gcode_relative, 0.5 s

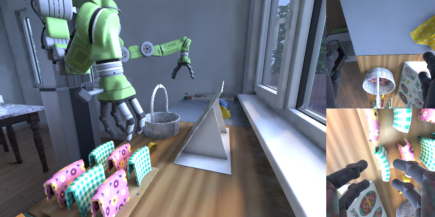R 454 -402 175, 9 9 -99, -94 34 -5, 38, tips 18 -27 147, 18 27 146, -18 26 146, -18 -27 146. L 503 417 282, -5 -26 -97, 98 -18 0, 126, tips 18 74 147, 18 -74 147, -18 -74 147, -18 74 147. Base. Camera 650 -741 328, -25 94 -24, 97 25 -4

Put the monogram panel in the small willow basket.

T1 G91 G1 X0.5 Y1.5 Z0.4 A0.0 B0.0 C0.0 S38.5
T2 G91 G1 X0.5 Y1.6 Z-0.9 A-0.1 B0.0 C0.0 S126.1
M100 (base) -9.6 83.6 -13.9
